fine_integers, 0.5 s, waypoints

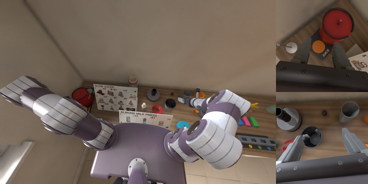R 433 -356 254, 63 11 -77, 18 -98 0, 94. L 297 620 279, 47 40 -79, 65 -76 0, 52. Base. Camera 11 8 951, 54 6 -84, 10 -99 0
43322,-35636,25423,-28868,-2614,-10433,9400,29741,62050,27911,-26041,-9549,-8956,5179,0,0,0

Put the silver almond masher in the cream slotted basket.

43299,-35603,25443,-28872,-2609,-10439,9400,17639,70486,18478,-22605,-14270,-7932,5179,-2,2,1
